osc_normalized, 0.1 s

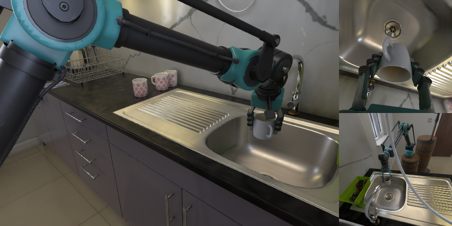R 925 395 78, 18 35 -92, -88 48 1, 65. Camera 614 -264 441, 0 91 -41, 100 -2 -5

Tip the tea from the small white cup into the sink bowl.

[0.031, -0.051, -0.005, -0.005, 0.004, -0.011, 0.06]
